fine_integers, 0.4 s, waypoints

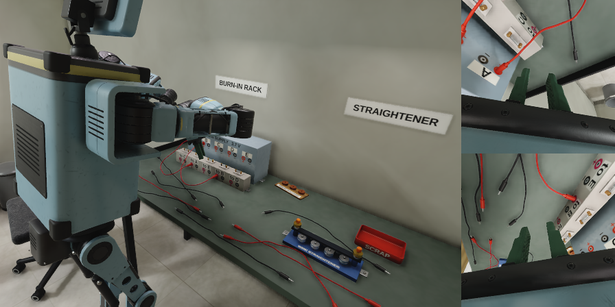R 418 -86 180, 17 -27 -95, 84 54 0, 28. L 524 223 179, 27 14 -95, -61 79 -6, 28. Base. Camera -321 -797 641, 73 55 -40, 62 -78 7
41844,-8599,17973,13620,25070,-2238,2818,52448,22327,17903,-9342,26789,578,2822,0,0,0

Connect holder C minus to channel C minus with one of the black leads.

36395,-8868,15200,18974,21723,-3077,2818,49114,28959,15115,-13122,25293,1585,2822,22,6,0
